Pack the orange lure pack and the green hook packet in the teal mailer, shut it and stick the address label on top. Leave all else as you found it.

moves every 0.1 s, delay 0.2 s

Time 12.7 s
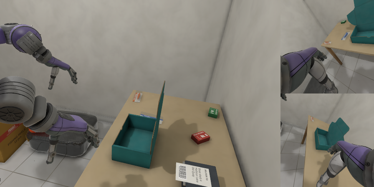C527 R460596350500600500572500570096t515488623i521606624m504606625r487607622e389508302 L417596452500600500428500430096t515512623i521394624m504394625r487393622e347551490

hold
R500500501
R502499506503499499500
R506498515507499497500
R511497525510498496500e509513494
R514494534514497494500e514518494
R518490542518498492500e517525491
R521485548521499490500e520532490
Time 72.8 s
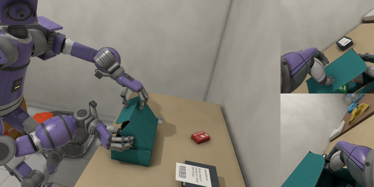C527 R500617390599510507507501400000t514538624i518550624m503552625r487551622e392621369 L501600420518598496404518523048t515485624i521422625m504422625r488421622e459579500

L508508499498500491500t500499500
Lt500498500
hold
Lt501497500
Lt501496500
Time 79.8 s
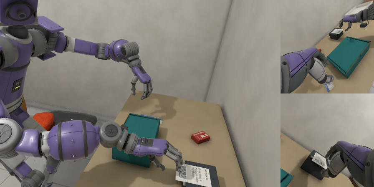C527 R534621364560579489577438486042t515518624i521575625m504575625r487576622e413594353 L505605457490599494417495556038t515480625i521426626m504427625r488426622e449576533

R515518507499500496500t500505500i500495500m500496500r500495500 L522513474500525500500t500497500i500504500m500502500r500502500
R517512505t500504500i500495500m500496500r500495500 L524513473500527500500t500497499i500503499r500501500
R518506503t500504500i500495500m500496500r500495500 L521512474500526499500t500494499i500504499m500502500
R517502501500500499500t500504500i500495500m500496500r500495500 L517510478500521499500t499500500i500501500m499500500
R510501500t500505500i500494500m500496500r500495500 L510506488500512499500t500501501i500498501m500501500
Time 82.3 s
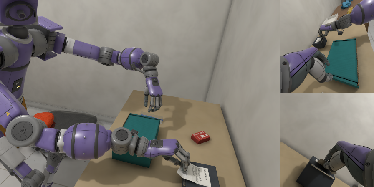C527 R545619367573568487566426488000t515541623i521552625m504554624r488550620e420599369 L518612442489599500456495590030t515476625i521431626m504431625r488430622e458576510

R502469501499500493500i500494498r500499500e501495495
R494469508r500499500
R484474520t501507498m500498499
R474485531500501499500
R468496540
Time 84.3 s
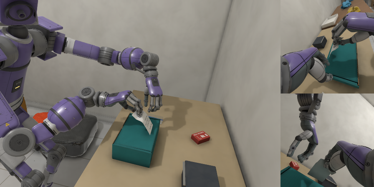C527 R506604419580557481556418487000t515541623i521552625m504554624r488550621e403619379 L518612442489599500456495590030t515476625i521431626m504431625r488430622e458576510

R498509500
R495518501t502506498i499493497m500497498
R492523502
R489522502500501500500 L499500498
R488522503 L498501489500501500500
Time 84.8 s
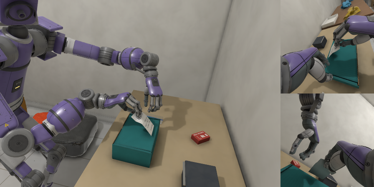C527 R505607419580557481556418487000t515541623i521552625m504553624r488550621e401620379 L518612442489599500456495590030t515476625i521431626m504431625r488430622e458576510

R487522503e488505498 L496501477500503500500
R489521502 L494501468500504500500
R491520501 L493501463500504500500
R495513501 L494501466500503500500
L495500472500502500500
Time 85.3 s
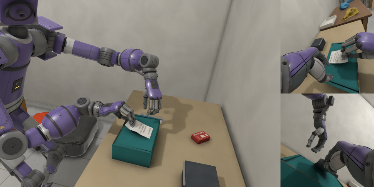C527 R499619421580557481555418487000t515541623i521552625m504553624r488550621e395624379 L516613434488599500459495591030t515476625i521431626m504431625r488430622e459576504

L497500485500501500500
hold
hold
hold
Rt500504499i500497499m500499500 L500506500
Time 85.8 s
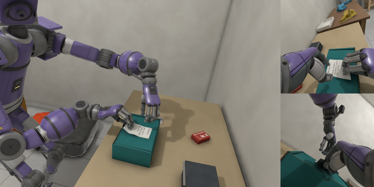C527 R498622421580557481556418486000t515541623i521552625m504553624r488550621e393625379 L514613422488599501462494592030t515476625i521431626m504431625r488430622e460575496

Rt501500500i500500501m500500501 L500512499
Rt500499500i500501500m500501500r500501500 L499516499e499504501
Rt500498500i500502500m500502500r500502500 L499516499
Rt500498500i500503499m500503499r500503500 L500515500
Rt500497500i500503500m500504500r500504500 L499515500
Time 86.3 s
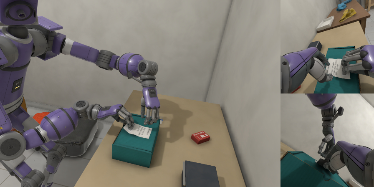C527 R498622421580557481556418486000t515540624i521552625m504553624r488550621e393625379 L513617422488599501462495592030t515476625i521431626m504431625r488430622e460577496

Rt500493500i500507500m500505500r500508500 L500515500
Rt500492500m500505501r500509500 L500514500
Rt500492500i500505500m500504501 L500509500
Rt500495501i500503501
Rt500497501r500502500
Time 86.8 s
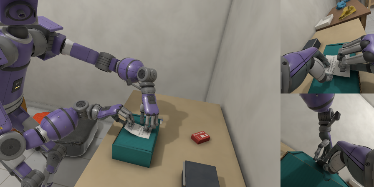C527 R498622421580557481556418486011t515533624i521559625m504559624r488558621e393625379 L513624422488599501462495592030t515476625i521431626m504432624r488430622e459580495

Lm500498502
Lr499500500
Rt501501500 Li500500499m499497502
R500500500500500502500t501499500i500502500m500503501r500502500
R502500500502500509500
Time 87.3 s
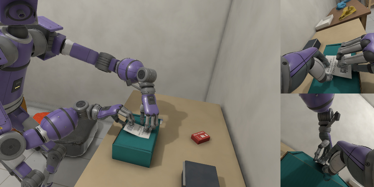C527 R498622421580557481555418486019t515528625i521562626m504561625r488563621e393625379 L514624422489599500462496592029t515476625i521431626m504432624r488430622e459580495

R503499499504500516500 Lm500496503
R504499499505500520500m500501500 Li500500501m500495503
R504499499505500521500e519492503
R505499500504500521500e522490504
R505500500504500521500t499500500e522489506 Lm500494503
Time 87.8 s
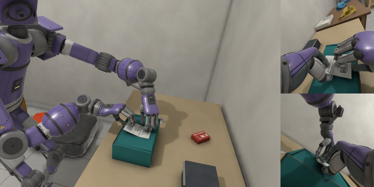C527 R498622421567572484570431483021t516528625i521564626m504564626r488564621e396624381 L513624422489599500462496592029t515476625i521431625m504432625r487430622e459580495

R505500499504500520500e521488507
R505500499505500520500t500501500
R505501499505500520500t500502499e524484505 Lm500494503
R504501499504500520500e526480499 Lm500493503
R502501499503500516500e520483499
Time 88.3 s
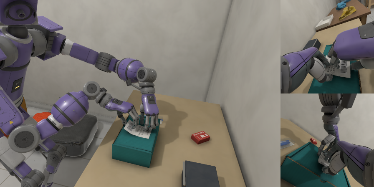C527 R499623421537592491590462478022t515527625i521564626m504564625r488564621e407618384 L513624422489599500462496592029t515476625i521431626m504432625r487430622e459580495

R499500500503500511500
R497501501
R496500501500500502500 Lm499492503
R495500501t500500501
R495500501t500500501
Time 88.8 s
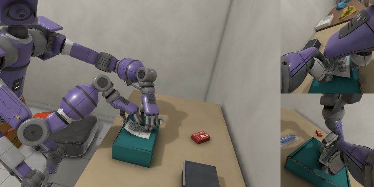C527 R499624421514599497596486477019t515530624i521564626m504564625r488564621e415611384 L514624422489599500462496592029t515476625i521431626m504432625r487430622e459580495

R491501501
R489500499501499500500 L500506501m499491503
R491500489502493501500e493499478
R494499478503487502500e491496465
R494498471503484503500e487495462
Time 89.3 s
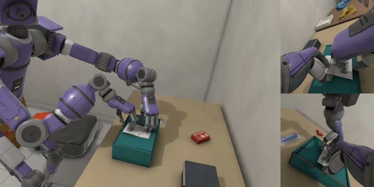C527 R494623421513599497596486477020t515529625i521564626m504564625r488564621e413613383 L513624422489599500462496592029t515476625i521431626m504432625r487430622e459580495

R494498468504483503500 Lm500491503
R494498468504482503500 Lm500490503
R494500469504482503500
R495500470504483503500
R498502473503485502500
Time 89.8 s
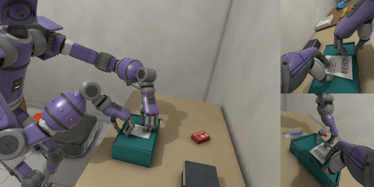C527 R490622408509599506599491504020t515530625i521564626m504564625r488564621e407610365 L513624422489599500462496592029t515476625i521431626m504432625r487430622e459580495

R502507482502491501500
R505511492
Lm500489504
R502503500
hold
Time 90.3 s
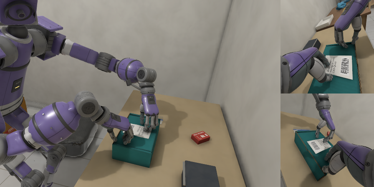C527 R489625397504599512597493524020t515530625i521564626m504564625r488564621e402608356 L513624422489599500462496592030t515476625i521431626m504431625r487430622e459580495

hold
R501501500r500501501
hold
R501502500 Lm499489504
R502502500
hold
Rr499502501
Rr499503501
hold
R501503499 L500506495501498501500m499489503
R501504499r500504501 L499505486501495501500
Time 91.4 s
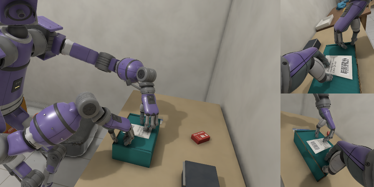C527 R490625397505599511597493524019t515530625i521564626m504564625r487563621e402608357 L513624422489599500462496592030t515476625i521431626m504431625r487430622e459580496

L495504481501492501500
Rr500505501 L490503482501490501500
L485504489500490501500m500490503
Rr499505502 L480504497500490501500m501491503
Rr499505502 L477505502500490501500m501494502
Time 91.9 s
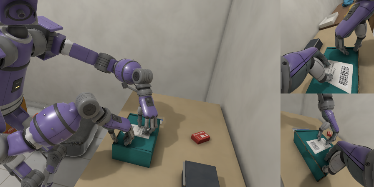C527 R490625397505599511597493524019t515530625i521564626m504564625r488564621e402608357 L511624415489599499451495587031t515476625i521431626m503427626r487430622e459581494

Rt499499500 L475506503501490502500m502499501
L475506504501490502500
L476506504501490502500e496505515
L477506505501490502500m500504500
L476505505501490502500m500506500
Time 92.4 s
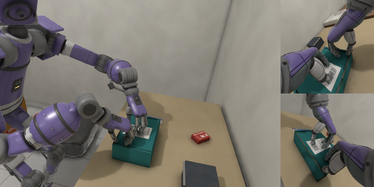C527 R490625397505599511597492524020t515530625i521564626m504564625r487564621e402608357 L499624416491599496436497577035t515476625i521431626m504420628r487430622e457585502

Rr500506502 L481505509501493502500m500507500
L489505515m500509499
L499504519501501502500m500508499
L506504520501504502500m500507498
L514503514501504501500m500505499
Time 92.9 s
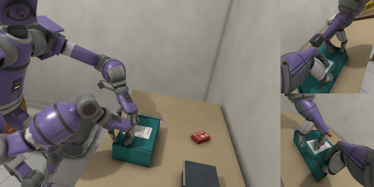C527 R490625397505599511597492524020t515529624i521564626m504564625r488564621e402608356 L491624421491599496428496569031t515476625i521431626m505428627r487430622e454587509

Rr500499500 L520502505500503501500m499502499
Rr500496499 L522501498m499499500
Rr500495499 L523500496500501500500r501500500
Rr500497499 L522500495501501500500i500499500m500496501
L522501495500501500500m500496501
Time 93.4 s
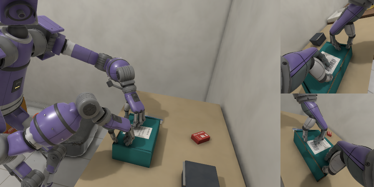C527 R490625397505599511597493524020t515529624i521564626m504564625r487567622e402608357 L499625424489599496432495573027t515476625i521432626m504435624r487431621e455586511

L517501496500501500500m500495501
hold
Lm500495502r499498500
Lm500495502
Lm500495502
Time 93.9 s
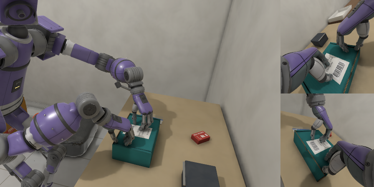C527 R490625397504599511597493524020t515529624i521564626m504564625r488565622e402608357 L507625423489599497433495574029t515476625i521431626m504433624r488431621e457584505

R500496500t500493500i500506500m500507500r500506500 L501494500t500506500i500495500m500488502r500494500
R500485499t500486499i500512500m500512500r500510500 L501481501t500511500i500489500m500482502r500489500e504489503
R500474491502504498500t500482500i500516500m500516500r500511500 L502472513498495499500t500514500i500486500m500482500r500487500e501488517
R499469478504510496500t500485500i500515500m500515500r500515500 L502472530495489497500m500492499r500490500e494493535
R498469467505516494500 L503476545492484495500m500499499
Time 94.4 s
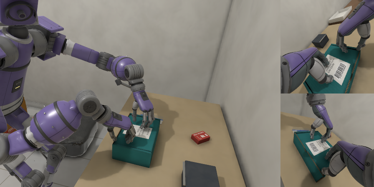C527 R490621397505599512597493523036t515521624i521572626m504572625r487572622e403607356 L507620423489599497433495574046t515482625i521424626m504419626r487422621e457582505

R497472459506520493500 L504480552491481494500
R497475455507521493500t500499500m500501500 L505482554491480494500
R497476456507521493500 L505483553491481495500
R498479461506519493500 L505483554491480495500
R498483470504515494500 L504484553491480494500e472492541
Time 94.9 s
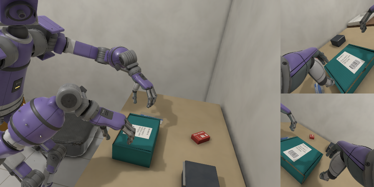C527 R489606378521596518598481491060t515509624i521584626m504585625r487585622e397605349 L510608447502598480413512549060t515490625i521416626m504415625r487415621e450581528

R499489481502510497500 L504486547493483495500
R499496491 L504488538494486496500
R500500498500501500500 L503492523496491498500
L501497511498496499500
hold
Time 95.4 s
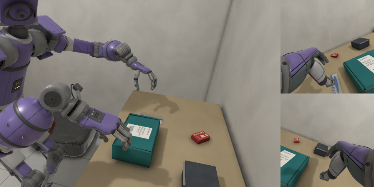C527 R488600366531593518592475471060t515509624i521584626m504584625r487585622e392605347 L513600470518594470405525518060t515490625i521416626m504415625r487415621e437578547

hold
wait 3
R500499500
hold
hold
hold
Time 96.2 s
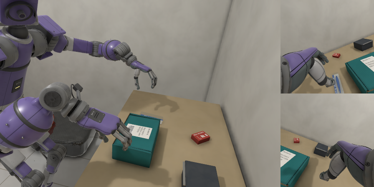C527 R488600367531593518592475471060t515509624i521584626m504584625r487585622e392605347 L513600472519593470405525516060t515490625i521416626m504415625r487415621e436577549

hold
hold
hold
hold
hold
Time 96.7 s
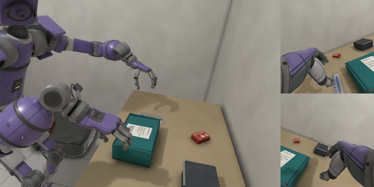C527 R488600367531593518592475471060t515509624i521584626m504584625r487585622e392605347 L513600472519593470405525516060t515490625i521416626m504415625r487415621e436577549

hold
hold
hold
hold
hold
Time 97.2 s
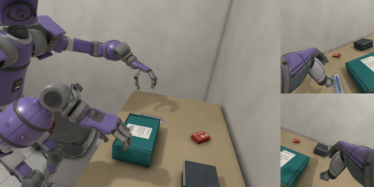C527 R488600367531593518592475471060t515509624i521584626m504584625r487585622e392605347 L513600472519593470405525516060t515490625i521416626m504415625r487415621e436577549

done
